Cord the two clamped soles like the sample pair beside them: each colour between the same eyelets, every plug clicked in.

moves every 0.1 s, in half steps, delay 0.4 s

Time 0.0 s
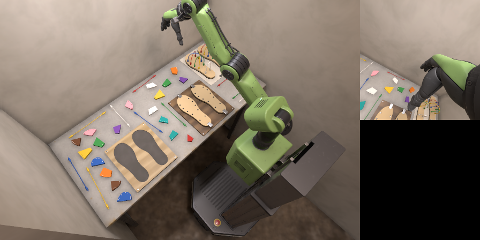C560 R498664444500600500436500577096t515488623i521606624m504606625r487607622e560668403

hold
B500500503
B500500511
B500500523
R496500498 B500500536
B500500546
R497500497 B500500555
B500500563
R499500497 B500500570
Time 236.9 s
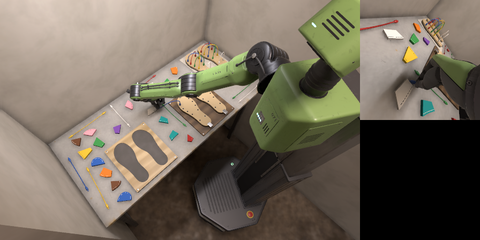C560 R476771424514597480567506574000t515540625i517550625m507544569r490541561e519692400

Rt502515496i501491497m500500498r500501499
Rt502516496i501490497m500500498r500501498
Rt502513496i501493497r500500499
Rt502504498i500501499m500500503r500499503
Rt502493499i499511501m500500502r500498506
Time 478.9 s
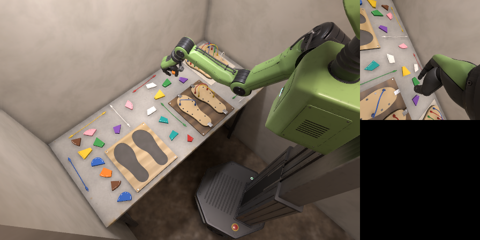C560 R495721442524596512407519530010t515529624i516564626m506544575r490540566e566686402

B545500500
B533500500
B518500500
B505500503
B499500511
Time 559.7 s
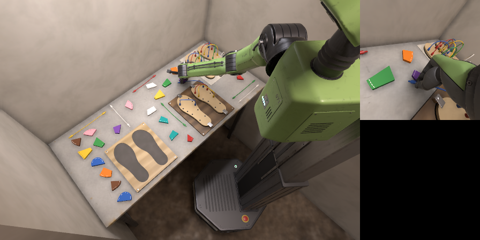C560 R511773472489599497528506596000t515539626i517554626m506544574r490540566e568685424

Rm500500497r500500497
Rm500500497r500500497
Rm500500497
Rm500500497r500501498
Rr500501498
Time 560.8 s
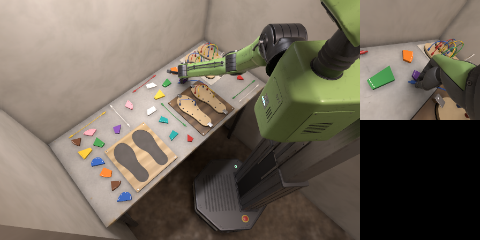C560 R511772472489599497527506596000t515539625i516554626m506544567r490541559e568685424

R493474501506462492500r500500501
R494478499505462494500
R493480497505462494500
R494484495505462494500
R494486495505464494500
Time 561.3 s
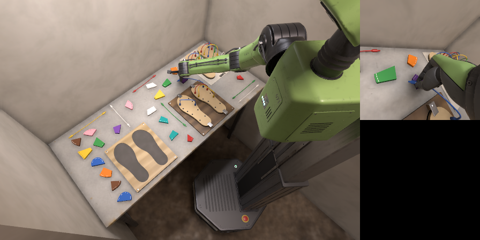C560 R509766473497600499500501600000t515539625i516554626m506544567r490541559e574682428

R494488495506464496500
R495490491506462496500
R496492489506462496500
R496492489506462496500
R499494488506462496500
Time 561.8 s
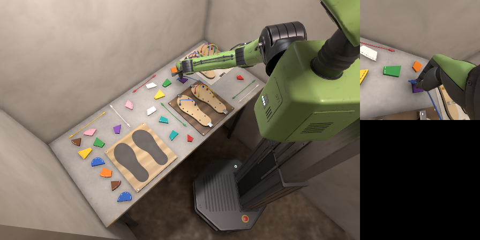C560 R508761472503600504466497594000t515538625i516554626m506544567r490541560e580680432

R498494486505462498500
R498494486507462499500
R500496485507462499500
R501498483507462499500
R502498481507462499500
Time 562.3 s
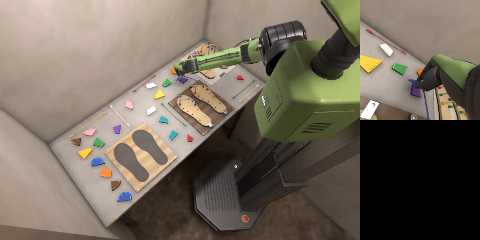C560 R507759470503599511435494576000t515538625i516554626m506544567r490541560e586677435

R502496481506462501500
R505496480506462501500
R507498479508464502500
R508498477508464502500
R509498476507462503500
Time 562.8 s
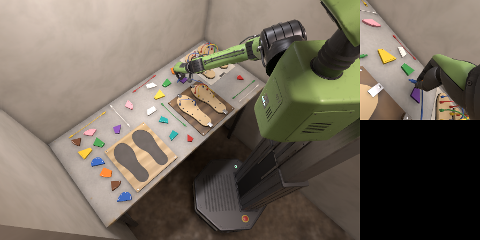C560 R507758466499598519413490548000t515538625i516554626m506544567r490541560e592673437

R510498474507462503500
R512498475509462504500t500509498
R514498475508462506500
R516496474508464506500
R519496473508464506500
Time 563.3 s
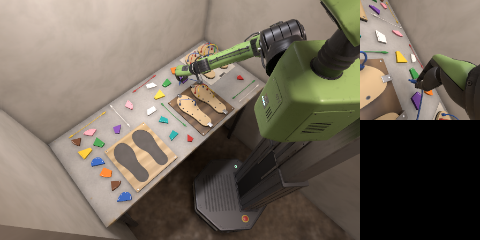C560 R508757460490597524402486515000t515538625i516554626m506544567r490541560e596670439

R522494473507464508500
R522494473508464510500
R523494473508464510500
R524494476508468510500
R516496485504480506500
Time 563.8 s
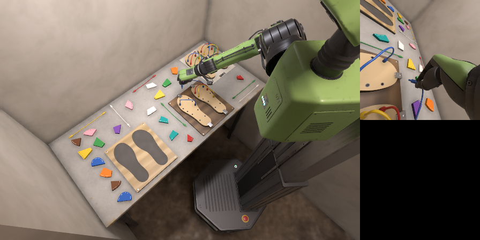C560 R512756453476594526404481480000t515539625i516554626m506544567r490541560e601667440

R507498494501494503500
hold
hold
R510496487504486506500
R524492476508472512500
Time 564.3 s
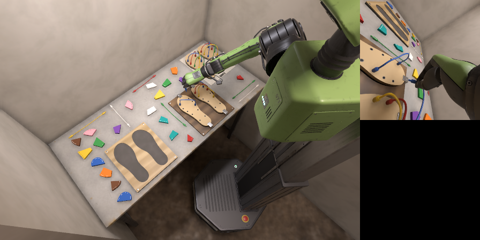C560 R516755448462589524414475455000t515539625i516554626m506544567r490541560e604665440

R534490474509466515500
R536490475509468518500
R540490476511468518500
R541490477512470521500
R545490479514472522500
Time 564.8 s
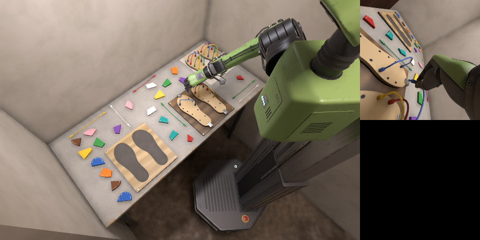C560 R520753444452585521424472441000t515539625i516554626m506544567r490541560e607664441

R548490482515474525500
R552496487517478525500
R553504491521484525500
R551520495527492522500
R545536499528500515500
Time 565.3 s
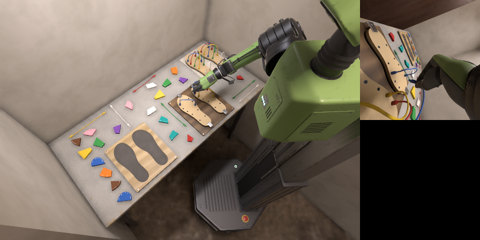C560 R530750438432571514450468420000t515539625i516554626m506544567r490541560e612663439

R529544500523508508500
R513544500514512502500
R504536500507512499500
R500524500501508498500
R498512499
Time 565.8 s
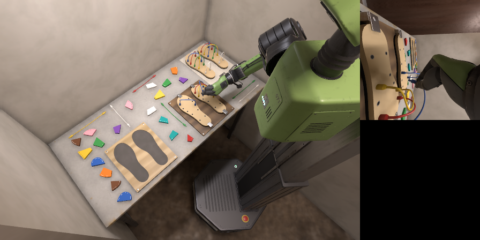C560 R542756437420555525458479412000t515539625i516554626m506544567r490541560e617669430

R498506499500502500500
hold
hold
hold
R500502500504500500500
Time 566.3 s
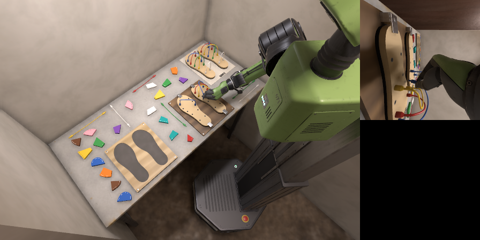C560 R542762437422554532453482414000t515539625i516554626m506544567r490541560e616674425

R500504500509498500500
R501504498511498501500
R501504498513498501500
R500504500511498501500
hold
R500502500503500499500
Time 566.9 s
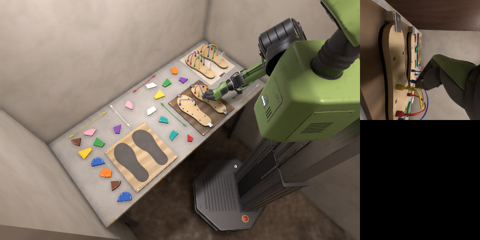C560 R542762437422552534453486413000t515539625i516554626m506544567r490541560e616674425

hold
hold
hold
R500502500497502501500
R499506502497504503500
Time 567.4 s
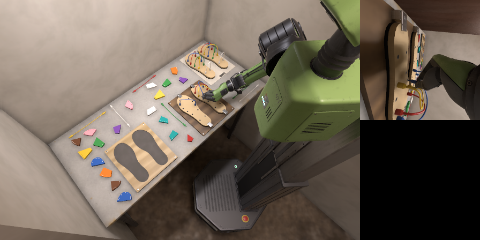C560 R542763438421550536454491412000t515539625i516554626m506544567r490541560e616674424

R497506501
R498506499
R500504500500502500500
R500506500
Rt501509497i502490497
Rt501510497i502489497m500500499r500500499
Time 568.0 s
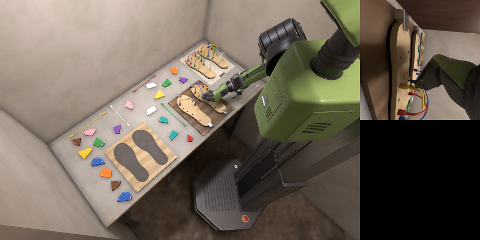C560 R542764438421550537453489413000t515539625i516554626m506544567r490541560e615676423

Ri502488496
Rm500500498r500501498
R504502502499502497500t501511496m500500499
R502500501494504489500
R502498501488506479500m500500501r500500501
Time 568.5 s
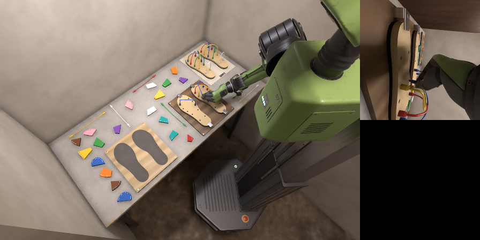C560 R542765438421549537452489413000t515539626i516553626m506544567r490541559e615676423

R499498502484510473500
R499498502483512470500
R498498504483514470500
R499498502482518472500
R499498502483520475500
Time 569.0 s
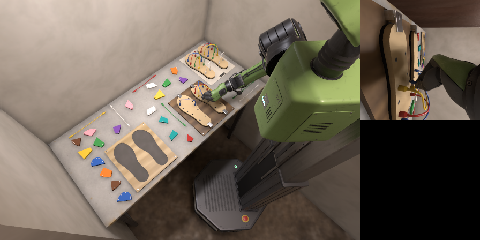C560 R542765438429561536447489416000t515538625i517552626m506544566r490542559e617672426

R499500502482522476500
R501500503481524478500
R501498503483524479500
R501500503482526481500
R501500503482528483500
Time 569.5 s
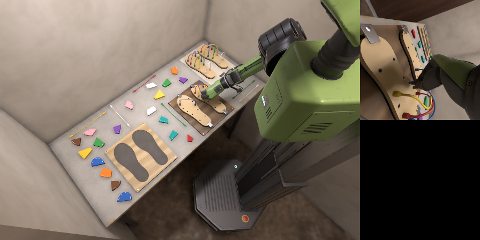C560 R541764438451580534433490427000t515538625i516552626m506544567r490542559e618666432

R500500504483528485500
R502500505484528486500
R501502503484530488500
R501502503484530488500t502512497
R501500503483530490500t503512497i502491497
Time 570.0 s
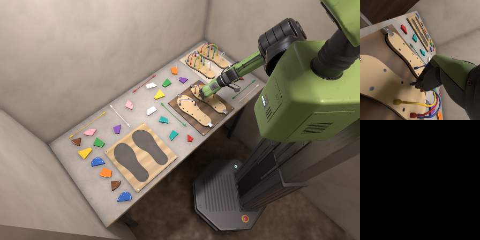C560 R541764438472592529416491446000t514538625i517552626m506544567r490542559e617663435

R502500505482530492500
R502502505482532492500t503512497i501492497
R500502504484530492500t503511497
R501502503490518498500
R502502501496506498500t505513496i501493497m500500499r500500499
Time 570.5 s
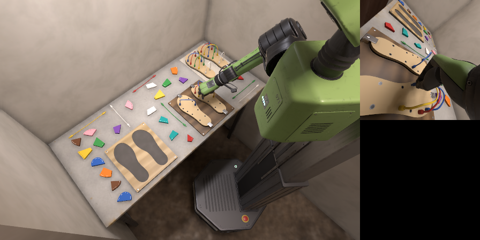C560 R541764438487597519404493471000t512541625i518547624m506544567r490542559e616662437

R503502499500502500500t505515496i501491497m500500498
Rt504504499i499504501r500500498
Rm500500503r500499502
R500500500500500500500t505505499i500499500m500499506r500498505
Rt505514496i502488496m500500502r500499502
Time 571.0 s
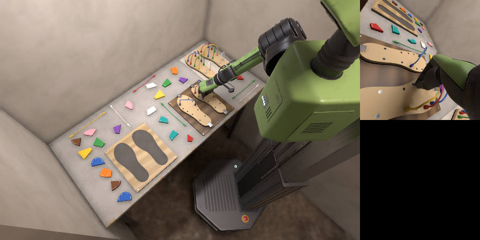C560 R541765438493599513401495486000t510540625i517546624m506544566r490542559e615662437

Rt504509498i501492498m500500497r500501498
R500498500t504505499i501497499m500500497r500501498
R500496500t504501499i500502500m500500501r500500501
R500496500500498500500t504500499i500504501m500500503
Rt503497499i499507501m500500505r500499504
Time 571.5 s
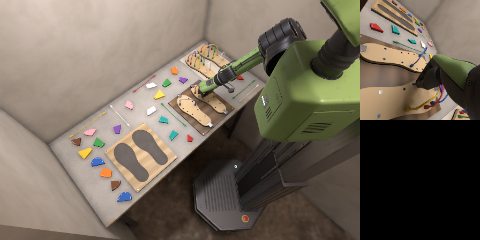C560 R541765438493599513401495486000t511541625i517549625m506544568r490541560e615662437

Rt503494499i499511501m500500506r500499505
Rt502494500i498512501
Rt501495500i499508499
Rr500500501
hold
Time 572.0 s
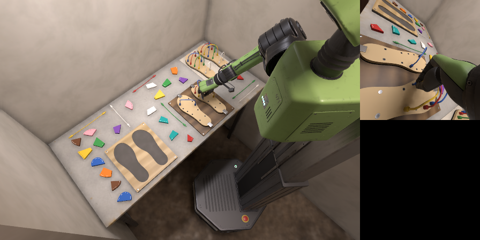C560 R541764438493599513401495485000t514537624i517553626m506543571r490540563e615662438

hold
R498500499t501501500i500499500
R497500501500502500500i499500500
R497500503t500505500i500496500
R499500502
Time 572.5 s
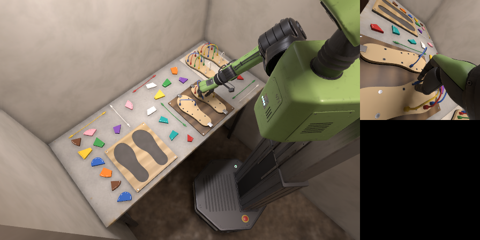C560 R541764438493599513401495485005t515533624i516561625m506544574r490540566e615662438

Rt500504500i501496500
Rt500504500i500496500
Rt500504500i500496500
Rt500504500i500496500
Rt500501500i501495500
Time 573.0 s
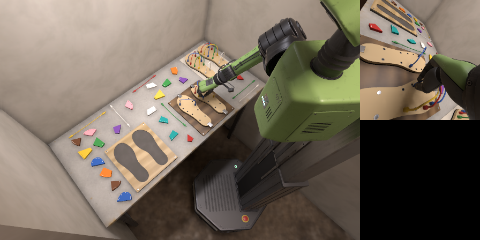C560 R541764439493599513401495486000t515537624i516557625m506544574r490540566e615662438

Rt500499500i501495499
Ri501494499
Rt500502499i500498499
Rt501508498i501495498m500500499r500500499
Rt501507498m500500497r500500497
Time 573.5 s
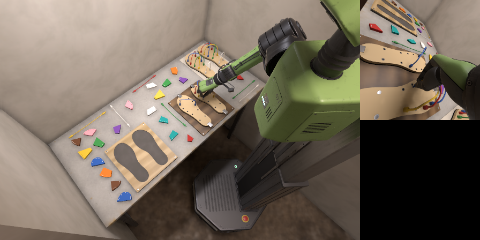C560 R541764439493599513401495486000t515539625i517553626m506544574r490540566e615662438

hold
Rm500500497r500500497
Rm500500497r500500497
Rm500500497r500501498
Rr500501498
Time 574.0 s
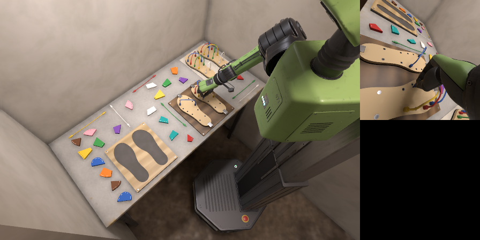C560 R541764439493599513401495486000t515540624i517551625m506544571r490540563e615662438

hold
Rm500500499
R500498500
R500496500500498500500
Rt500504499i500497499
Rt500499500i499502500m500500503r500499503
Rt500494500i499507500m500500506r500499505
Rt500493500i499508500r500499505
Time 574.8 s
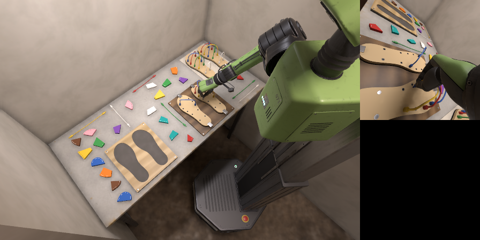C560 R541764439493599513401495485000t515540624i517551625m507544568r490541560e615662438

Rm500500504
Rr500500502
hold
hold
hold
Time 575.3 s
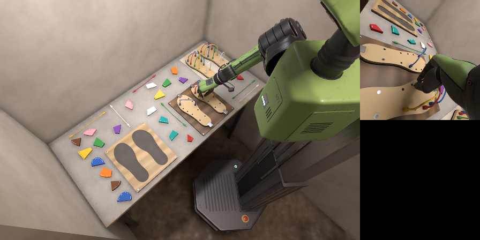C560 R541764439493599513401495485002t515534624i516559625m507544574r490540565e615661438

R500502500t500501500
R500504500500502500500t500505500i500496500
hold
Rt500505500i500495500
Rt500504500i501495500
Rt500504500i501495500
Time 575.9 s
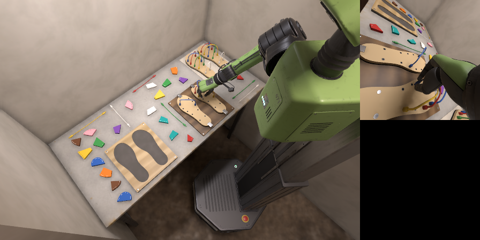C560 R541764439493599513401495485002t515534624i516559625m507544574r490540566e615662438

Rt500504500i501495500
Rt500504499i500495499m500500499r500500499
Rt501509497i502490496m500500497r500500497
Rt500507498i501493498
Rt500506498i501495498m500500497r500500497
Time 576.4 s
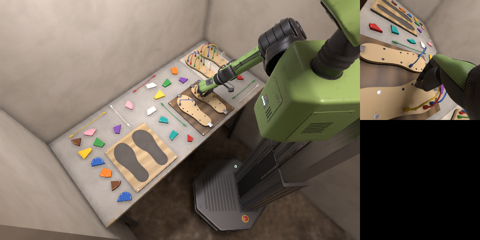C560 R541764439493599513401495486000t515540625i517553626m507544574r490540566e615662438

Rm500500497r500500497
Rm500500497
Rt500503499i500501500m500500499r500501500
Rt501503499m500500502r500500502
Rm500500504r500500503
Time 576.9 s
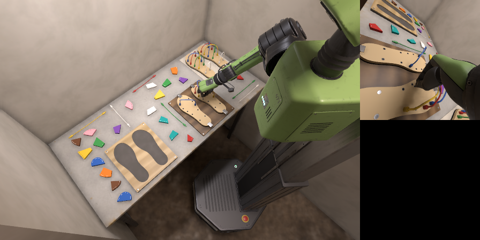C560 R541764439493599513401495486000t515540625i517550625m507544570r490540562e615662438

Rt500503499r500500503
Rm500500503
Rt500504499
Rr500500501
hold
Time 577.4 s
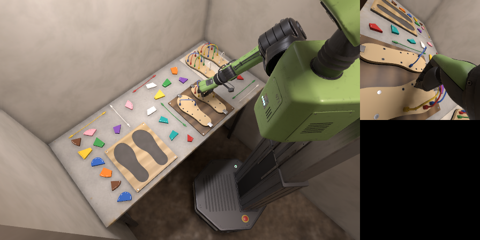C560 R541764439493599513401495486000t515539625i517550625m507544572r490540565e615662437

hold
Rt500503499
hold
hold
hold
Rt500504499
hold
hold
hold
Rt500503499
hold
hold
hold
Rt500504499
hold
hold
hold
Rt500503499
hold
hold
hold
Rt500504499
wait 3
Rt500503499i500502500
hold
R501498498
R501496498t500500499i499505501
R501492498501498498500t500493499i499511501
R502484501499498497500t500489500i498515501
R502476501497498497500i499513500
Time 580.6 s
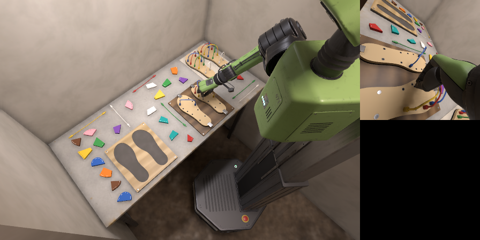C560 R541764439493599513401495486000t514539625i517550625m507544574r490541566e615662438

R500472500496498494500t500495500i499507499
R502474501496498494500
R500478500498498495500t501500500
R498484499
R500492500499500497500
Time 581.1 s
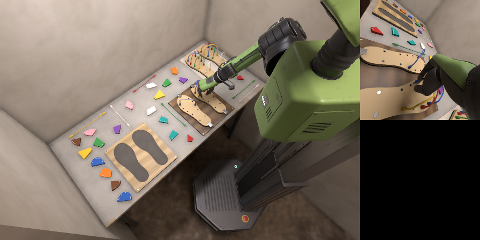C560 R541759439496599511401498484011t514528624i516565626m507544574r490541566e614656442

Rt500501500
hold
hold
hold
R496498476504496502500
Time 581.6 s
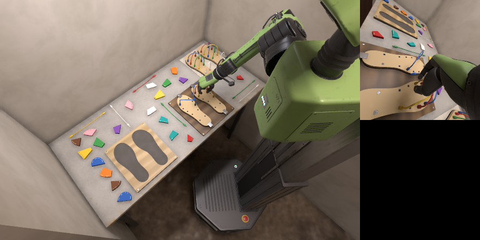C560 R542756439499600510401500483011t515528624i516565625m507544574r490541566e612652446

R490496449508492502500
R483492422511492505500
R476492405511494505500
R467494401510496507500
R462498405508498506500
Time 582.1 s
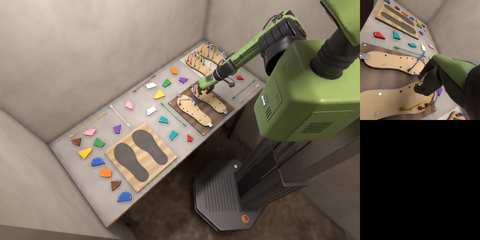C560 R541756434498599512402500481010t515529624i516565625m507544574r490541566e614654444

R462500421506498505500
R467500438
R478500461502500501500
R487500476
R496502489
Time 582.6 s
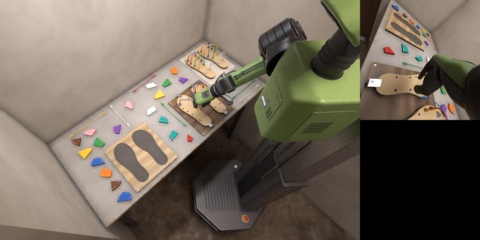C560 R532755410492597521403497477010t515529624i516565625m507544574r490541566e621673422

hold
hold
hold
hold
hold
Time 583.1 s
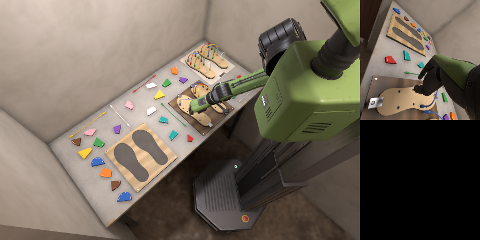C560 R528755404491597522403497477010t515529624i516565625m507544574r490541566e621678414

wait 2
B500500497
B500500487
B500500472
R501500503 B500500456
B500500444
B500500435
R502500501 B500500430
